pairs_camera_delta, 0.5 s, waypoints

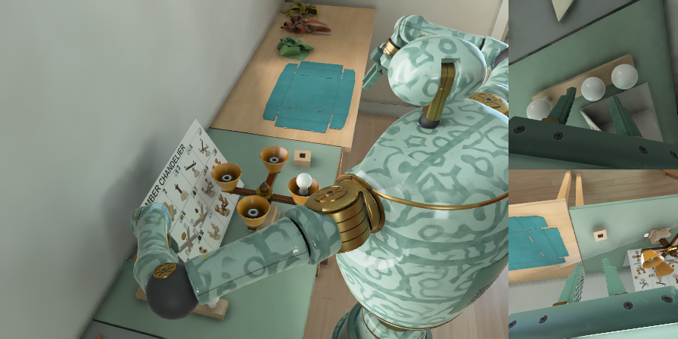R 365 -281 1409, -45 63 64, -14 65 -74, 31. L -229 275 1125, 2 76 66, -61 -51 61, 55. Base. Camera 1047, -3 -76 -66

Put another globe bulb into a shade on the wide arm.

R: position x=+0 y=+0 z=+1 | L: position x=+1 y=+32 z=+29 rotation rx=+0.0 ry=-0.4 rz=-0.3 | base forward=+0 left=+0 turn_left=+0.0
